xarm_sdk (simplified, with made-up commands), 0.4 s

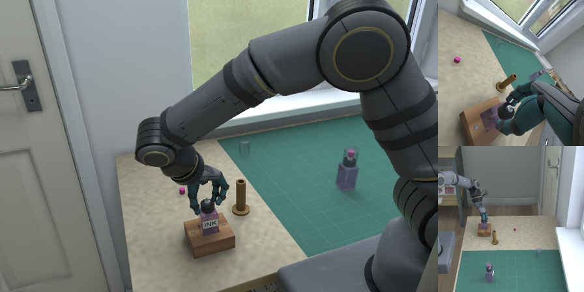R 349 253 101, 1 1 -100, 38 -92 0, 37, tips 13 14 104, 20 64 105, 5 64 105. Base. Camera -165 405 518, 83 -30 -47, -35 -94 -3
arm.set_servo_cartesian([348.6, 252.7, 101.0, -179.7, -0.4, 22.5])
arm.set_gripper_position(393)
arm.move_thumb(12.6, 14.1, 104.3)
arm.move_index(20.0, 64.2, 105.1)
arm.move_middle(5.1, 63.9, 104.7)
base.move(0.0, 0.0, 0.0)

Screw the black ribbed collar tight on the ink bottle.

arm.set_servo_cartesian([347.6, 253.4, 101.1, -179.9, -0.2, 82.3])
arm.set_gripper_position(392)
arm.move_thumb(12.7, 14.2, 104.3)
arm.move_index(20.0, 64.0, 105.1)
base.move(0.1, 0.1, 0.0)
